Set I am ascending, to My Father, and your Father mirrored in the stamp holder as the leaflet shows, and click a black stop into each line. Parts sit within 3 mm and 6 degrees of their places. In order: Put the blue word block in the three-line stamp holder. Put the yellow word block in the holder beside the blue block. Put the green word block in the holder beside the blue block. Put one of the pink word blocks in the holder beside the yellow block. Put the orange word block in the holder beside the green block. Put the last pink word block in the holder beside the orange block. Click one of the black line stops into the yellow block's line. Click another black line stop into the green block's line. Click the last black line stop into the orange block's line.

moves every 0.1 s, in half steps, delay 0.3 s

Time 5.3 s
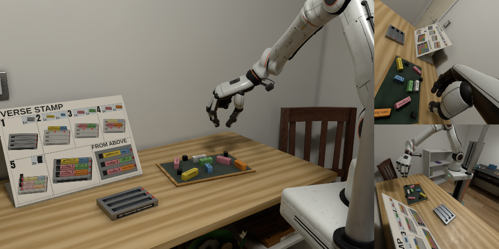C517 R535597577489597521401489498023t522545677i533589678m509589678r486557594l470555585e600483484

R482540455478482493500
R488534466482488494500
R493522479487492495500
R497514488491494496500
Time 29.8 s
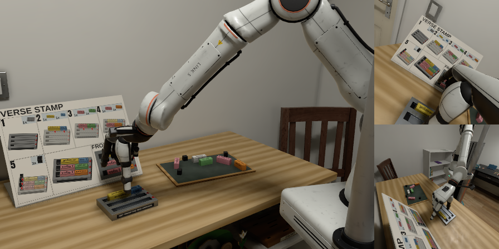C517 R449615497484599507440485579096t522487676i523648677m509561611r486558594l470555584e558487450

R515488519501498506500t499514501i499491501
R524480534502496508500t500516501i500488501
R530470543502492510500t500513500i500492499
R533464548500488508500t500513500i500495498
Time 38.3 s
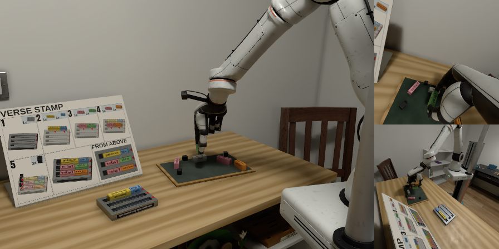C517 R514611551492600498481501598029t521532677i521601678m509562596r486559586l470557578e583477466

R503530469501448506500t500505499i500495499m500500499r500500499
R505528474501458506500t500504499i500496499m500500502r500499501l501500501
R504522481501470506500t500503499i500497499m500500504r500499503l501499503
R504514489501482504500m500500504r500499504
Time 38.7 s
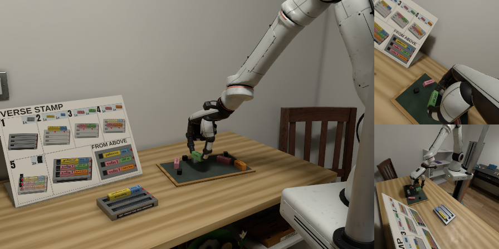C517 R513615544491600497436497577029t521532677i521601678m509563592r486560582l469558575e588476467

R503508493498490502500t501507499i501494499r500500502
R503504497t501511498i501490498m500500499r500501499l500500499
Rt501516497i502485497m500500496r500501497l500501497
Rr500501496
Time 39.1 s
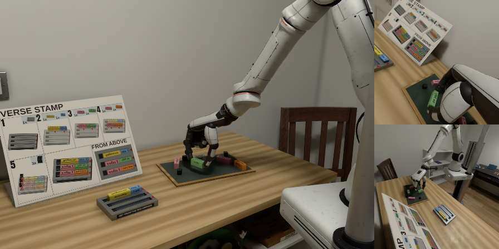C517 R513619540489599496422494563029t521531676i521601678m509563596r486559586l470557577e588478471

Rt501514498m500501496r499501496l500501497
Ri502487498m500501497l500501498
Rt501513498r500501498l500501498
R502510500t501511498i501489498m500500498
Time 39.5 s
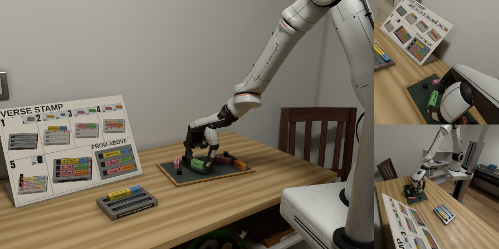C517 R513620540489599495422494562028t521533676i521600678m509563593r486560582l469558575e588479472

R504532499502498500500t501509498i501490498r500501499
R504536499t501508499i501492499
R504524499t501506499i501494499
R502508500500500500500t500503500i500497500
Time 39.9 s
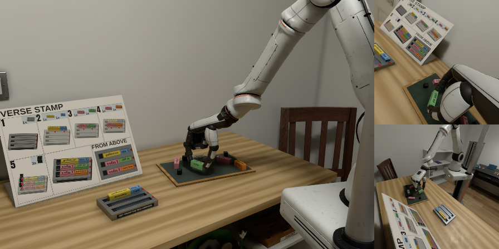C517 R513622540489599495422494562028t521533677i522601678m509564589r486561580l469559572e587479473

Rt500501500i499500500
Rt500499500i500501500
Rt500499500i500501500
Rt500498500i500502500
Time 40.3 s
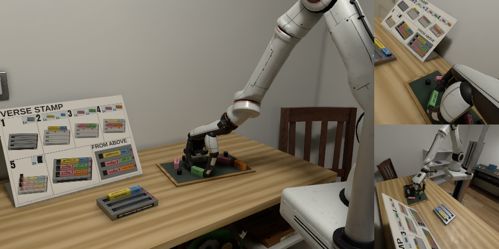C517 R513627540490599496421494561030t521532677i522601678m509564589r486561580l469559572e585482476

Rt500497500i500503500
Rt500496500i500503500
Rm500499507r500500504l500499502
Rm500497510r500497508l501497507
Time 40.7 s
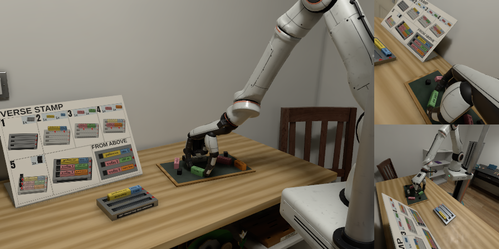C517 R513627540490599496421494561033t521530677i521604678m509564589r486561580l469559572e585482476

Rm500498511r500498505l501498505
Rm500500509r500498508l502497505
Rr500498507l501498504
Rm500501503r500498505
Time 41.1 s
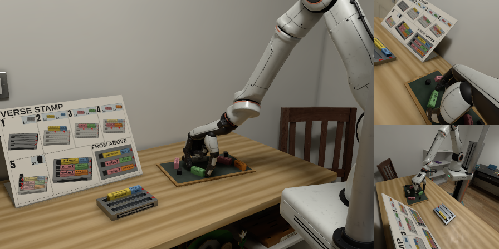C517 R513627540490599496421494561036t521527677i521606678m509561597r486559586l469557577e585482476

Rr500500503l501500502
Rm500500501l501500502
R502490498r500500501
R502480498l500501502
R503458497
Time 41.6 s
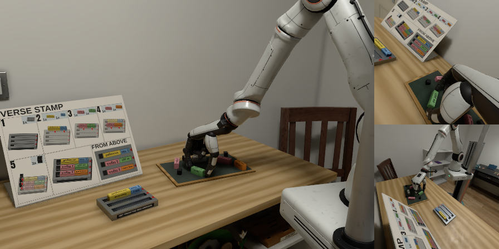C517 R513627540490599496421494561036t521526677i521606678m509562605r486557593l470554582e585482476

R503434497
R504440499
R504472499
hold
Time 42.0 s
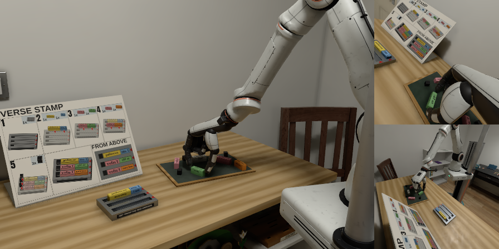C517 R513622540489599496421494561036t521526677i521606678m509561605r486557594l470555584e587480474

hold
hold
Rt500498500i500503500m500500502
Rt500489502i501514502m499499517
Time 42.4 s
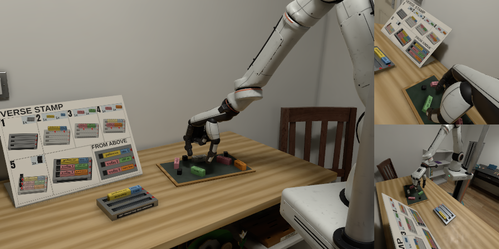C517 R513615540490599496421494561036t521526677i521606678m509561605r486557594l470555585e590477469

Rt500474502i505527502m498518548
Rt500467499i510533499m496562565
Rt500472496i508524496m500575548
Ri507513497m502561520
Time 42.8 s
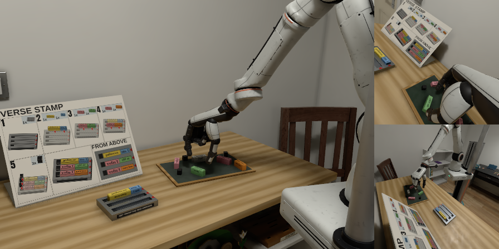C517 R513615540490599496421494561043t521523678i522612679m509560611r486557594l470555585e590477469

Rt500493498m503531502
Rm502514500
Rm501505499
hold
